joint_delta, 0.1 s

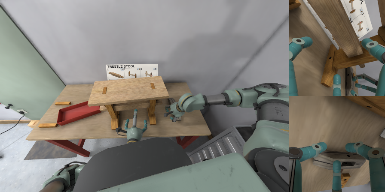R joints 74 63 -107 128 65 -76 117, 417 -285 76, 34 3 -94, 90 -29 32, 42, tips 0 -31 145, 24 14 145, -24 14 145. L joints 22 18 -86 123 -21 -99 -77, 402 -35 128, 95 -24 -21, 20 -5 98, 108, tips 0 62 147, 55 -28 146, -54 -31 147. Torso joints 436. Base. Camera 101 -19 670, 65 -14 -74, -22 -98 0

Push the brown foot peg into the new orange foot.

R505517505477515531470497t500503499i496498499m504498499 L528501449509523438553501t500500500i498498500m500500500 B500500500
